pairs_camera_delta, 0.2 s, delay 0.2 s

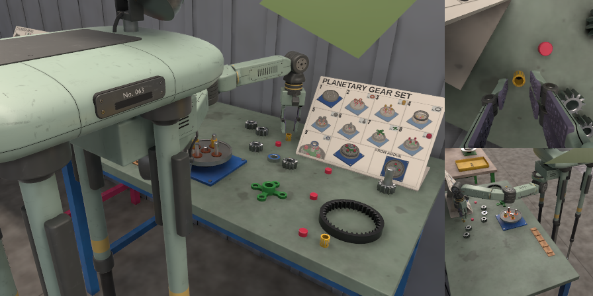R 254 -80 1414, -1 90 44, -100 -3 3, 33. Base. Camera 600, 1 -90 -44

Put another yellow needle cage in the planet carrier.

position x=+0 y=+25 z=+13 | base forward=+0 left=+0 turn_left=+0.0
